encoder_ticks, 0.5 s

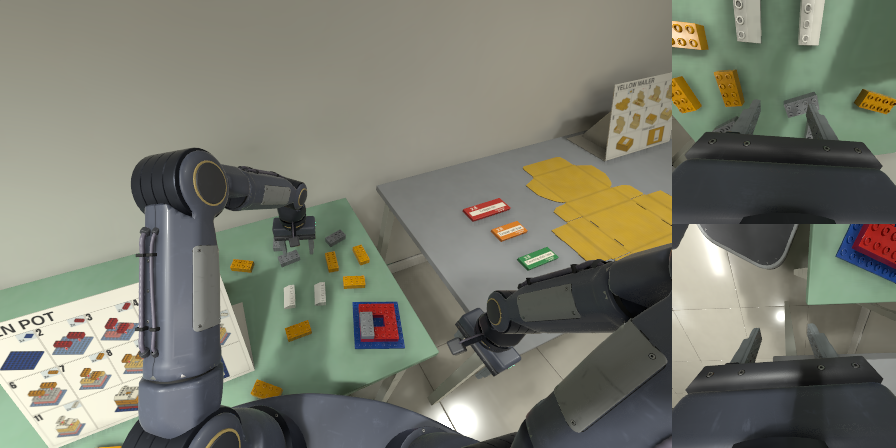R joints -17 21 -34 138 -22 21 66, 290 -263 91, 0 0 -100, 86 50 0, 66. L joints -7 52 -6 82 -21 49 27, 550 172 77, -1 0 -100, -16 99 0, 66. Torso joints 506. Base. Camera 51 8 759, 67 7 -74, 10 -99 0
1853,2289,1663,3613,1799,2285,2795,66,1970,2636,1984,2985,1814,2610,2351,66,506,0,0,2048

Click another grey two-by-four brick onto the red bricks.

1853,2289,1663,3613,1798,2285,2795,66,2091,2748,1996,2728,1835,2708,2216,66,506,0,0,2048
